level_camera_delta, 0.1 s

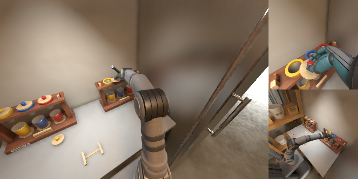R -134 410 662, -70 65 29, 43 6 90, 15, tips 12 25 105, 20 52 105, 6 53 105. Base. Camera 710, 0 62 78, 100 0 0

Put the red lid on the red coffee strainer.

R542487558504512499485t502509497i499495499m500498499 B500500500
